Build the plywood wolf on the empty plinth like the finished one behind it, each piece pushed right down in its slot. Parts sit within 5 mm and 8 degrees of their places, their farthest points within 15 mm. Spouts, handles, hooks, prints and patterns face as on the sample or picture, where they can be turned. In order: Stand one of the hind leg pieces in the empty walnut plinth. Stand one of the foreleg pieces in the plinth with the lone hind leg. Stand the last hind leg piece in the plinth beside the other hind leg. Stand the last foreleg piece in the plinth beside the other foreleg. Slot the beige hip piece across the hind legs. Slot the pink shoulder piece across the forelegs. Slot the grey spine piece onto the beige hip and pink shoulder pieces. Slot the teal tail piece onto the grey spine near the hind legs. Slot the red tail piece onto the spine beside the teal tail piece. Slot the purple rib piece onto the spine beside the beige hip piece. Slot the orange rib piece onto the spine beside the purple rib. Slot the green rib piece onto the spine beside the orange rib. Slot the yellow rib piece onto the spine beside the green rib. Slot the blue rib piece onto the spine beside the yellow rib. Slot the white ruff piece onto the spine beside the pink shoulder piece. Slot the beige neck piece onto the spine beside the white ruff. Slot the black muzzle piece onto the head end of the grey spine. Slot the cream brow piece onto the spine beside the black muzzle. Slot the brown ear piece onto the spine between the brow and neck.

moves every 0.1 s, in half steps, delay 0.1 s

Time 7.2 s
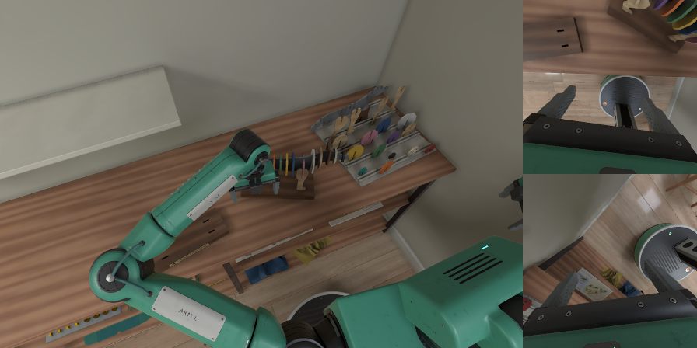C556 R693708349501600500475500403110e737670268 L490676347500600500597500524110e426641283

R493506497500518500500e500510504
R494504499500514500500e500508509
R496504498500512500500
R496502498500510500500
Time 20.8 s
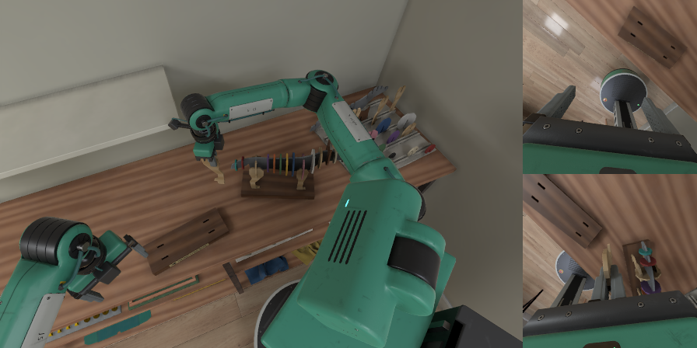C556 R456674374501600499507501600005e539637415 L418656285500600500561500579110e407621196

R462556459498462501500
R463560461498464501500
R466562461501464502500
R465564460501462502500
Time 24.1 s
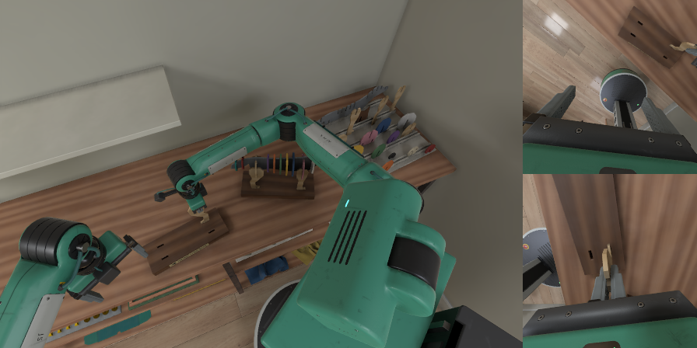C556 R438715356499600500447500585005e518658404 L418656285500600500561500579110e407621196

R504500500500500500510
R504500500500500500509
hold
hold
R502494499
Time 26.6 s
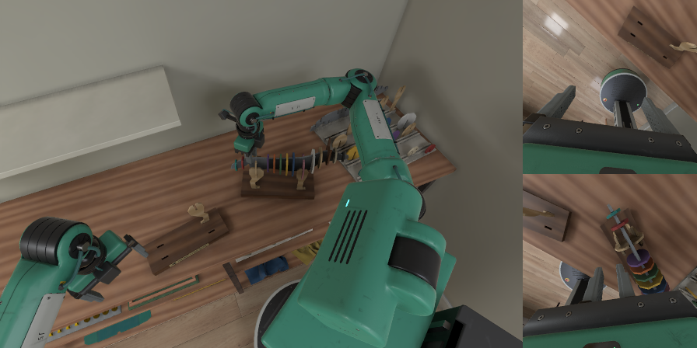C556 R487680388499600500544500590022e570642423 L418656285500600500561500579110e407621196

R576504554500538500500
R576506554499536498500
R574506554499536498500
R573506552502538499500
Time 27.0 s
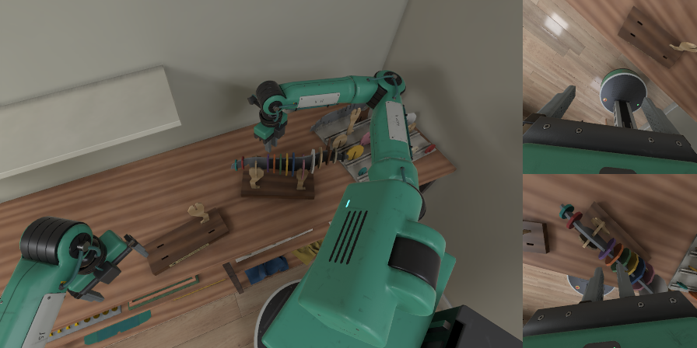C556 R504682400499600500567501574022e591644422 L418656285500600500561500579110e407621196

R569506549502538499500
R566506548500538500500
R563504546500536500500
R562504544502536499500
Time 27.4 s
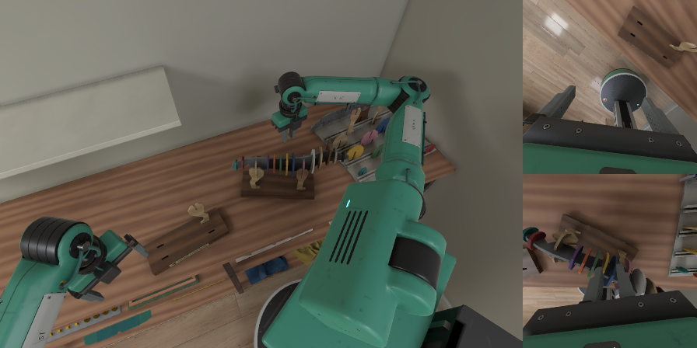C556 R519684411499600500586501551022e609646417 L418656286500600500561500579110e407621196

R560504541502538499500
R559506539500538500500
R556506538500538500500
R554504537502538499500
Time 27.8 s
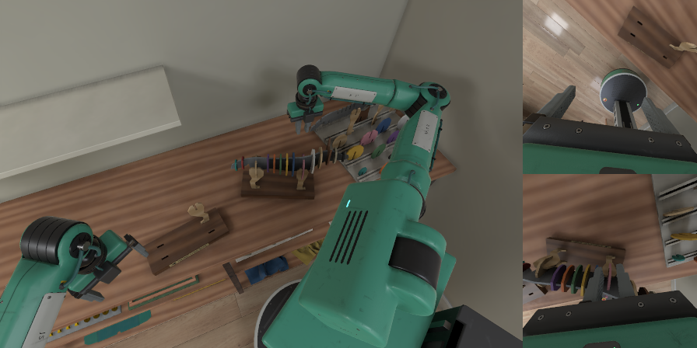C556 R532685421499600500597501525022e622647412 L418656286500600500561500579110e407621196

R551502536502538499500
R549504533500536500500
R548504531500536500500
R549504533500538500500
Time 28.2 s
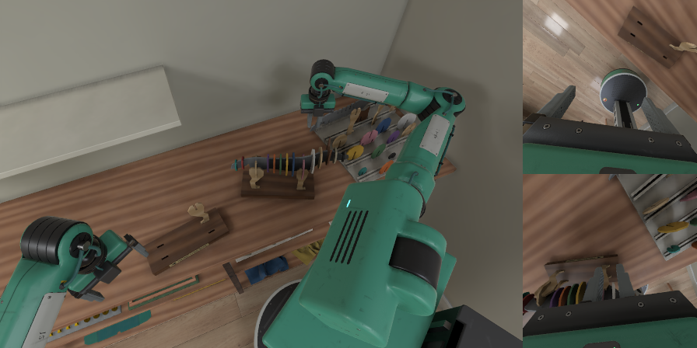C556 R543686429499600500600501497022e631648406 L418656286500600500561500579110e407621196

R549504533502538499500
R550504535502538499500
R548506535500538500500
R548506535500536500500
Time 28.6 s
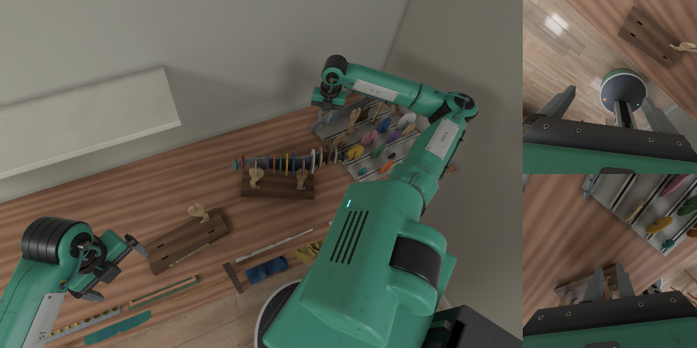C556 R554688437500600501595501468022e638648401 L418656286500600500561500579110e407621196

R550506535500536500500
R553506535502538499500
R554508537502538499500
R552508538500536500500e514506488 Le498500501
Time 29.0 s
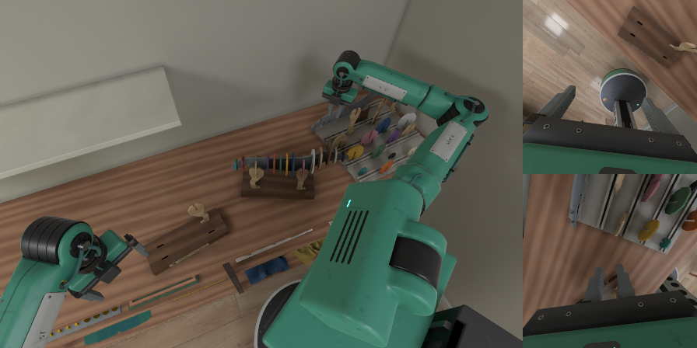C556 R565690445500600501582501443022e643648397 L418656286500600500561500579110e407621196

R553510540500538500500
R554510542502538499500
R557512544502538499500
R559512543500536500500
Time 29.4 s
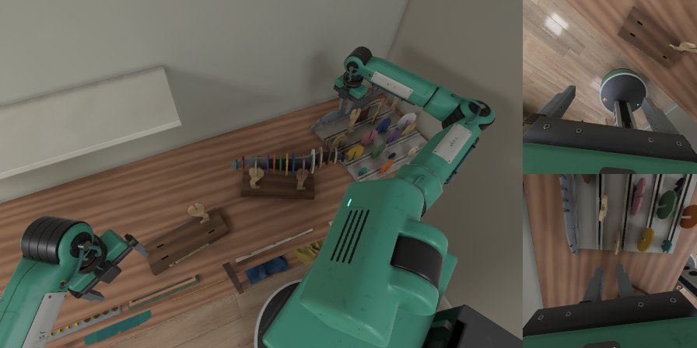C556 R576692455500600501562501422022e646649394 L418656286500600500561500579110e407621196

R559514543500536500500
R556516545502536499500
R551518541502534499500
R542518532503528501500e501504502
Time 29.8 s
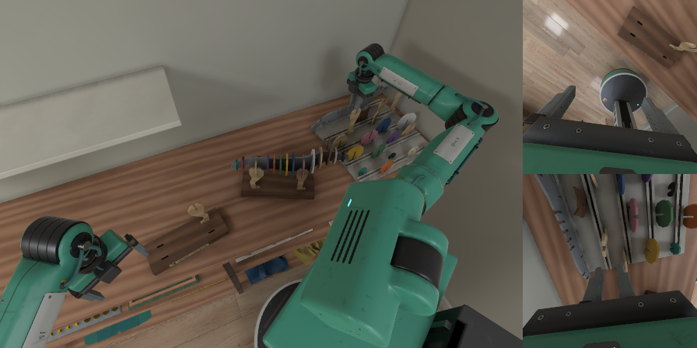C556 R589696465500600500539500408022e648648392 L418656286500600500561500579110e407621196

R527520517503516501500e501506502
R511520503500506500500
R501512497
hold
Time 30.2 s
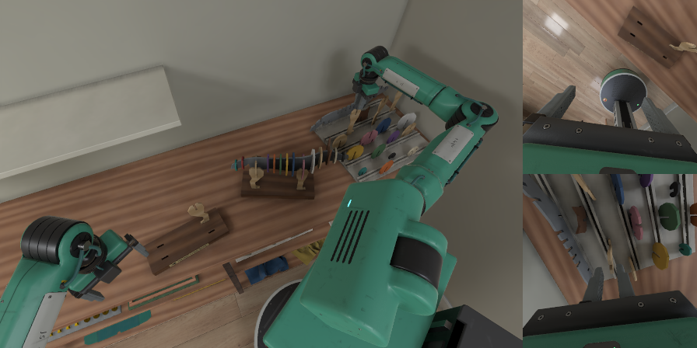C556 R594701469499600500529501404022e648649392 L418656286500600500561500579110e407622196

R501498497
hold
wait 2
R498496496
R497496495
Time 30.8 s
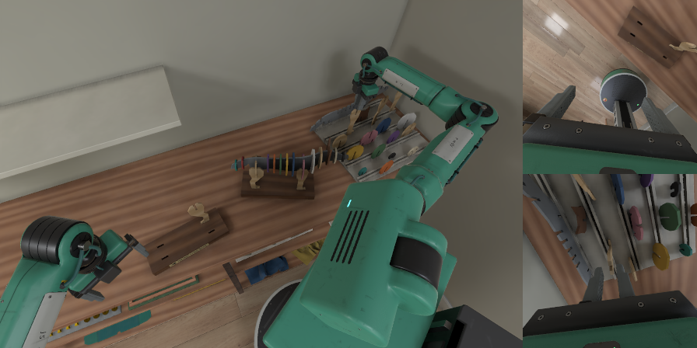C556 R594702469499600500529501404022e648649392 L418656286500600500561500579110e407622196

hold
hold
hold
R500514496
R500530496502500499500
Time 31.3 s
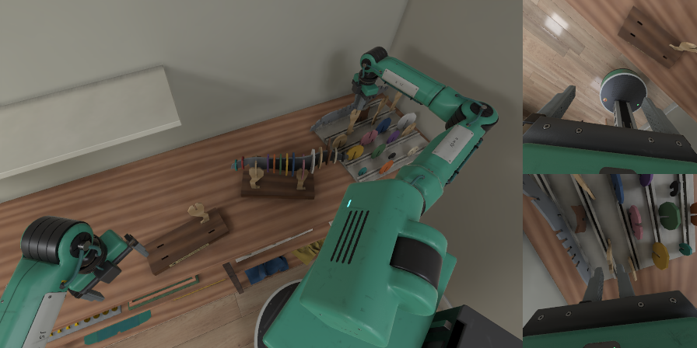C556 R593701468499600501529501404022e648649392 L418656286500600500561500579110e407622196

R500544496
R500550496
R501544497
R501532497
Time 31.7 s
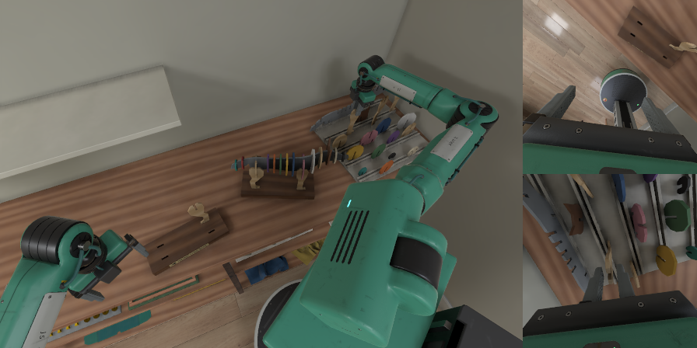C556 R593711468500600501529501404022e648648392 L418656286500600500561500579110e407622196

R501516497
hold
hold
R499496498500500500478
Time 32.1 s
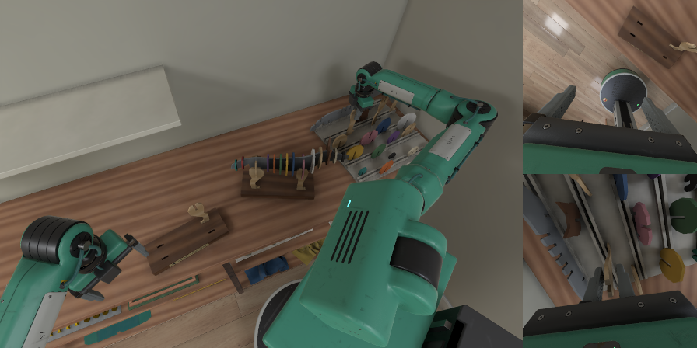C556 R593716468500600501529501404022e648648392 L418656286500600500561500579110e407622196

hold
hold
hold
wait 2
R500478496500498500500
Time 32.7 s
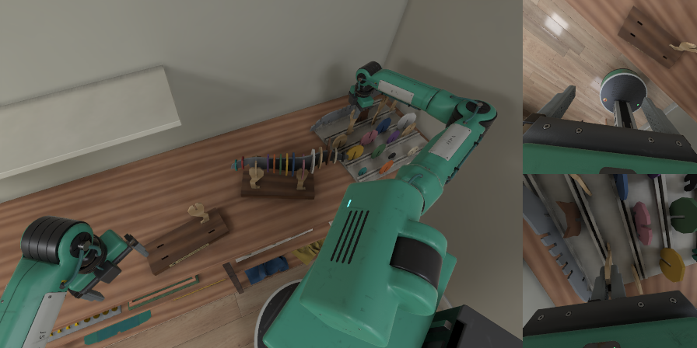C556 R593716468500600501529501404005e648648393 L418656286500600500561500579110e407622196

R496456493500496500500
R485432481500488500500e504506495 Le498500501
R474418468502478499500e504508495
R466412457502470499500
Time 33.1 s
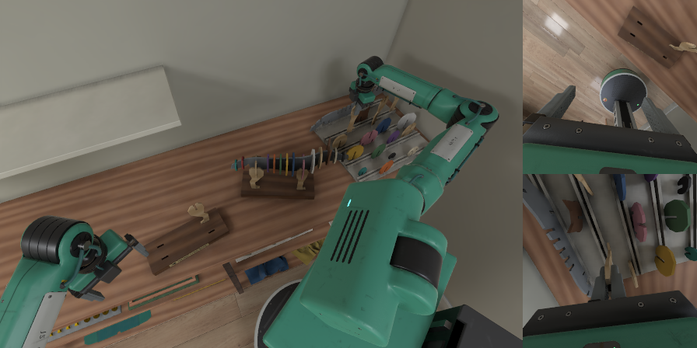C556 R591705466500600501535501406005e649649391 L418656286500600500561500579110e407621196

R463416452499464498500
R460422451499462498500
R458428450499462498500
R453434450499464498500
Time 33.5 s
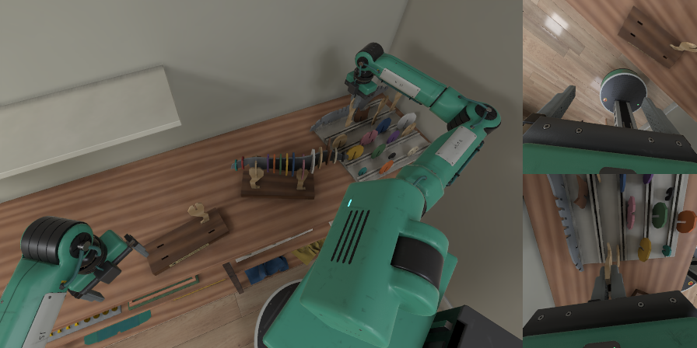C556 R584689457501600502556501417005e649649391 L418656286500600500561500579110e407622196

R450440449500464500500
R446446449500464500500
R441452448500462500500
R436458448500464500500
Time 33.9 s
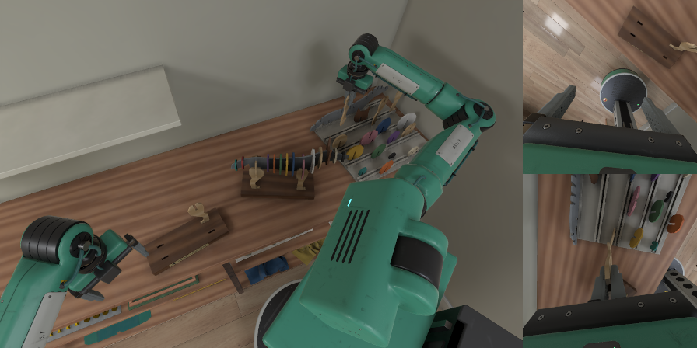C556 R573676447501600503577501436005e646648394 L418656286500600500561500579110e407621196

R431464446500464500500
R426468446500462500500
R424472447500462500500
R423478448498464501500
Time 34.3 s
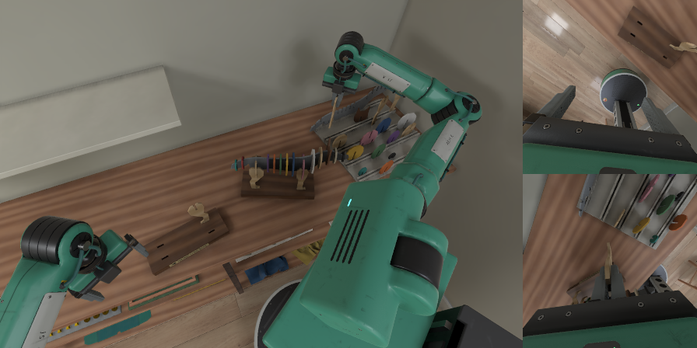C556 R558669435501600504592501460005e638647401 L418656286500600500561500579110e407621196

R419482446498464501500
R416484445500464500500
R415488446500464500500e428484538
R409490444498462501500e419480539
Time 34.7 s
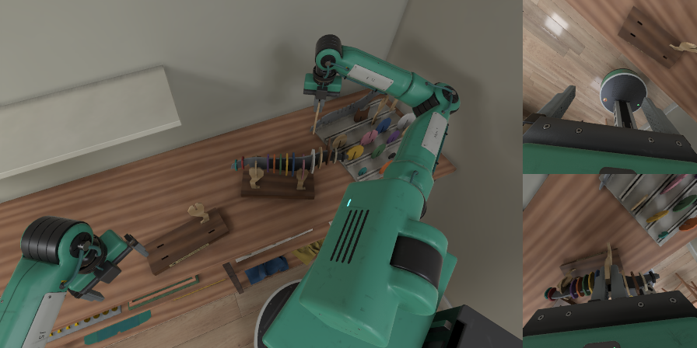C556 R540665424500600503599500487005e625646410 L418656286500600500561500579110e407621196

R412490445498462501500e417480535
R411492443498462501500
R411494443498464501500
R411496443498464501500
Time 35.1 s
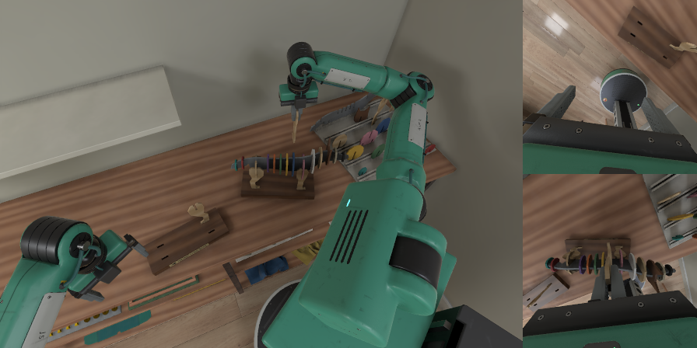C556 R520663413499600502599500516005e607642418 L418656286500600500561500579110e407621196

R412494440500464500500
R411494439500462500500e400470512
R414496439498464501500e407462504
R415494439498464501500e409460499
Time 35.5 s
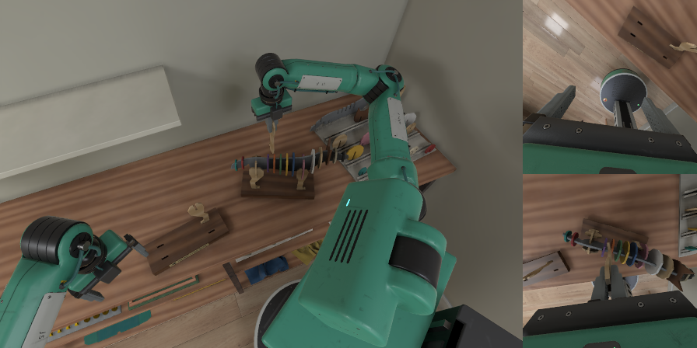C556 R500662400500600502591500542005e586638422 L418656286500600500561500579110e407621196

R415496439498464501500e403462493
R413496435498462501500e399470488
R415498434500464500500e397484485
R415498434500464500500
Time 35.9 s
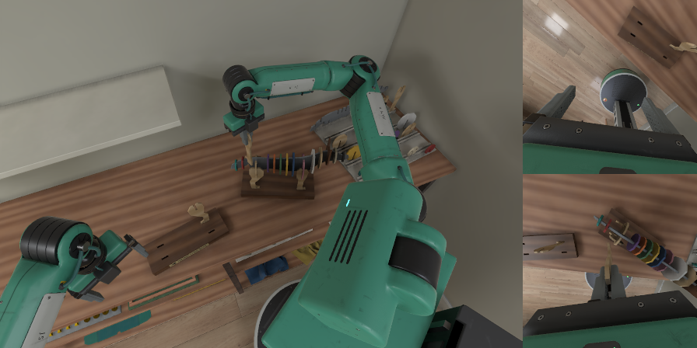C556 R481662386500600500575500566005e565629421 L418656285500600500561500579110e407621196

R417498433498464501500
R420502434498464501500
R419504432498462501500
R421510436500462500500
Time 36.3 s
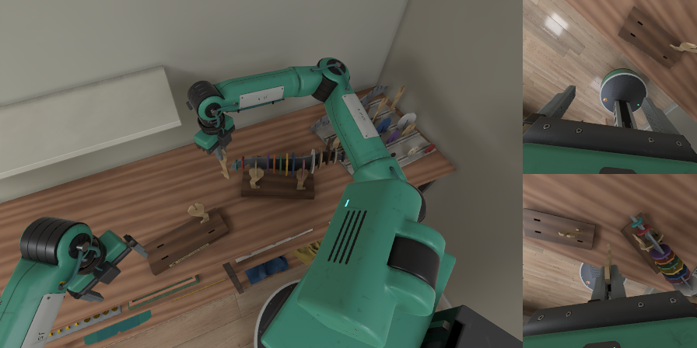C556 R462662372500600500554500584005e542628415 L418656285500600500561500579110e407622196

R422514439501464502500
R423520441499464503500
R424526443498464501500
R427532448500464500500
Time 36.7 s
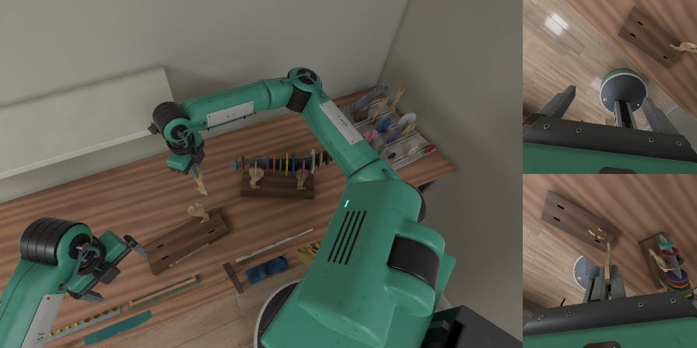C556 R444665358501600499528500596005e523629405 L417656285500600500561500579110e407622196

R429538452501464502500
R431544455499464503500
R433550459499462503500
R435558462499462503500
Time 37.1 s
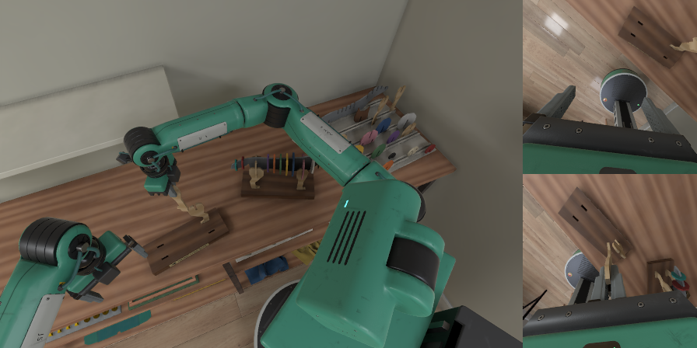C556 R428674347501600499501501600005e507633394 L417656285500600500561500579110e407621196

R436564464499464503500
R437568466501464502500
R437570468501464502500
R440570468499464503500
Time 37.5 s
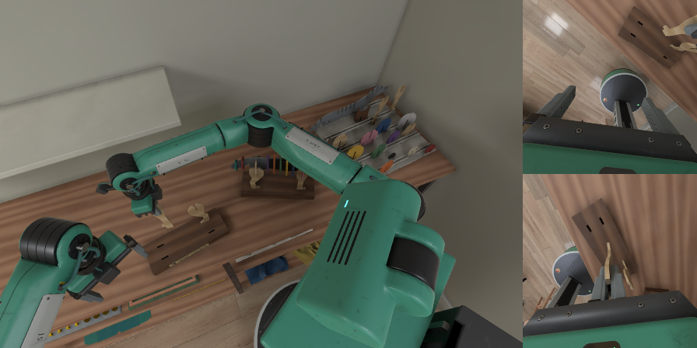C556 R413688338501600499473501596005e495641382 L417656285500600500561500579110e407621196

R444568471499466503500
R459554479500474504500
R472544485499482503500
R488534495
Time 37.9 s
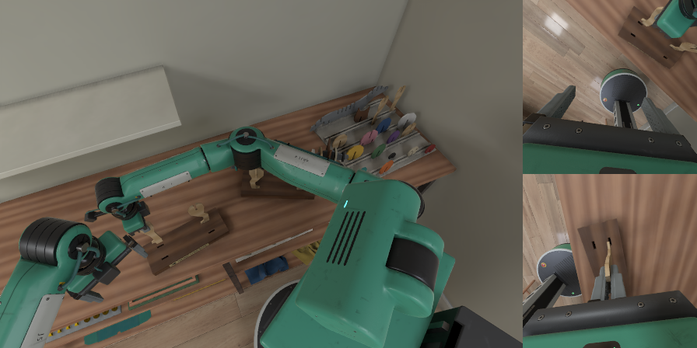C556 R400702332501600499450501587005e487648369 L417656285500600500561500579110e407621196

R500530500501498502500
R504516503
hold
hold
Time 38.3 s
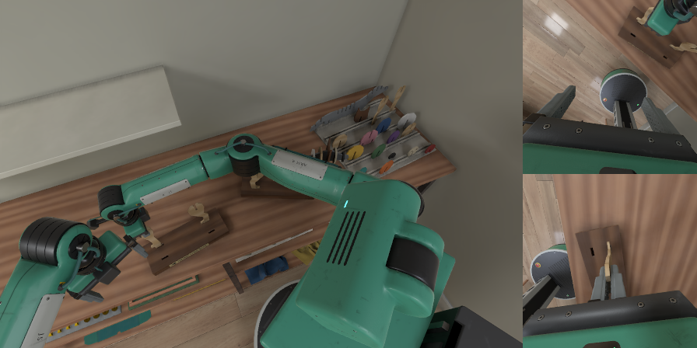C556 R398709331500600500447500585005e486652367 L418656285500600500561500579110e407621196

hold
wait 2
R505498502
R508498502
R505498502
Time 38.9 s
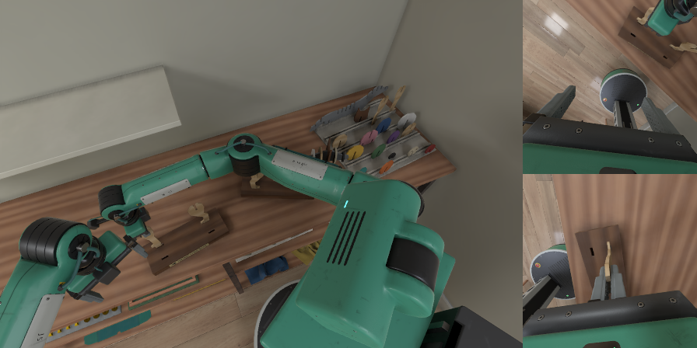C556 R399709331499600500447500585005e486652367 L417656285500600500561500579110e407621196

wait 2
R504498500
R507500501499500498500
hold
R504500503
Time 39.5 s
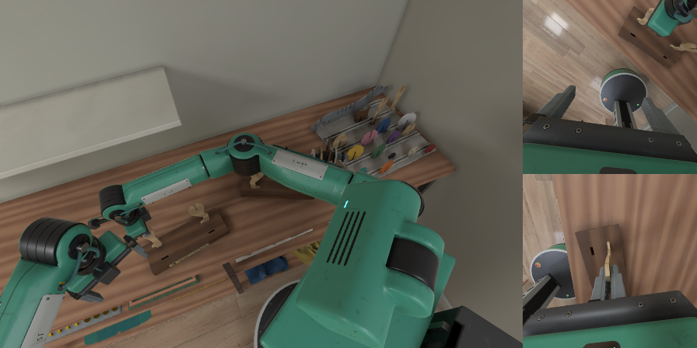C556 R399709331500600499447501585005e486652367 L417656285500600500561500579110e407621196

R503506501
R504516500
R504528498
R504532500500500500500
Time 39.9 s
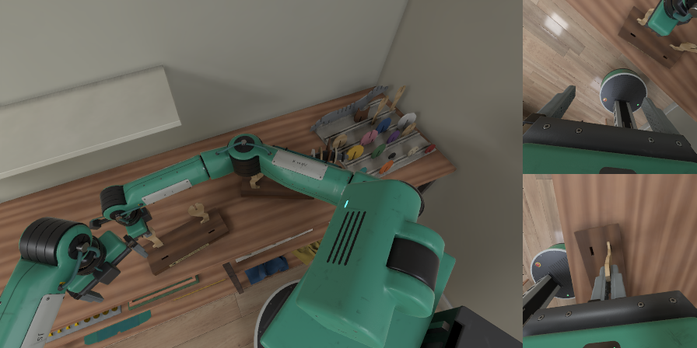C556 R399711332500600499447501585005e486653367 L418656285500600500561500579110e407621196

R504524500
hold
hold
R504506500
